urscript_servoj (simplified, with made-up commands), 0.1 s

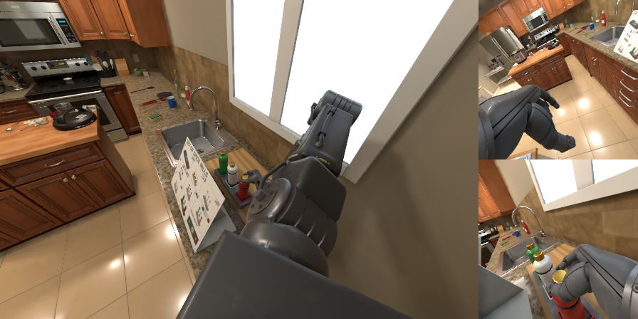R joints 35 105 -111 127 137 69 40, 274 -513 1087, 85 6 -53, 7 -100 -1, 5, tips 16 25 103, 15 46 103, 5 40 53, -9 36 47, -18 35 43. L joints -21 80 31 117 97 -65 6, 426 347 1253, -9 -24 -97, -94 34 0, 37, tips 12 -5 104, 13 -73 106, 5 -37 62, -9 -34 55, -18 -33 50. Torso joints 943. Base. Head -65 42. Camera 87 -76 1620, 32 -68 -66, -91 -42 0
right: servoj([0.6132, 1.8278, -1.9387, 2.2113, 2.3945, 1.2123, 0.6930])
right: rq_move(240)
right: set_thumb([0.016, 0.025, 0.103])
right: set_index([0.015, 0.046, 0.103])
right: set_middle([0.005, 0.040, 0.053])
right: set_ring([-0.009, 0.036, 0.047])
right: set_little([-0.018, 0.035, 0.043])
left: servoj([-0.3716, 1.3983, 0.5462, 2.0476, 1.7004, -1.1345, 0.1104])
left: rq_move(139)
left: set_thumb([0.012, -0.005, 0.104])
left: set_index([0.013, -0.073, 0.106])
left: set_middle([0.005, -0.037, 0.062])
left: set_ring([-0.009, -0.034, 0.055])
left: set_little([-0.018, -0.033, 0.050])
set_torso([0.943])
set_base([0.000, 0.000, 0.0000])
set_head([-1.1343, 0.7269])

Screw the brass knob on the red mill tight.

right: servoj([0.6099, 1.8355, -1.9414, 2.2154, 2.3876, 1.2120, 0.6981])
right: rq_move(189)
right: set_thumb([0.013, 0.015, 0.104])
right: set_index([0.013, 0.063, 0.105])
right: set_middle([0.005, 0.038, 0.057])
right: set_ring([-0.009, 0.034, 0.051])
right: set_little([-0.018, 0.033, 0.046])
left: rq_move(138)
left: set_middle([0.005, -0.036, 0.062])
left: set_ring([-0.009, -0.034, 0.056])
set_base([0.000, 0.000, 0.0001])
